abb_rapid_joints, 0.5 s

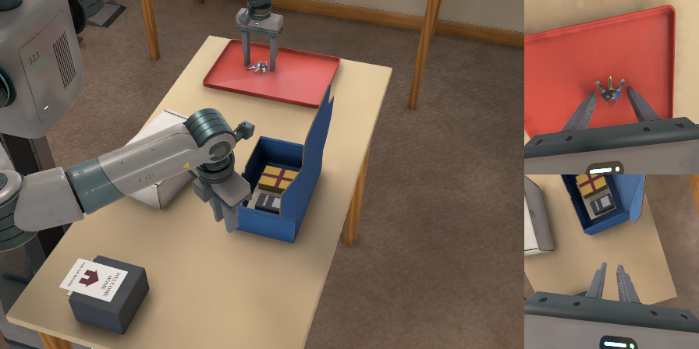R joints 105 45 -95 91 107 -88 -14, 646 -260 182, 0 17 -98, 86 -50 -9, 24. L joints 103 80 -112 114 88 -80 -59, 472 498 16, 0 0 -100, -100 5 0, 70. Torso joints 586. Base. Camera 967 -1016 1106, -22 68 -70, 95 30 -1
T_ROB_R: MoveAbsJ [104.7,45.3,-95.0,90.6,107.4,-88.2,-13.9], vmax, fine, tool0;
T_ROB_R: g_MoveTo 24.0;
T_ROB_L: MoveAbsJ [103.0,79.7,-112.3,114.0,88.3,-80.4,-58.9], vmax, fine, tool0;
T_ROB_L: g_MoveTo 70.4;
Set_torso [586.2];
Set_base [0.0,0.0,0.0];

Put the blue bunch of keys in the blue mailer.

T_ROB_R: MoveAbsJ [104.7,45.2,-94.9,90.5,107.4,-88.3,-13.9], vmax, fine, tool0;
T_ROB_L: MoveAbsJ [103.0,79.9,-112.3,114.2,88.1,-80.3,-58.8], vmax, fine, tool0;
T_ROB_L: g_MoveTo 60.3;
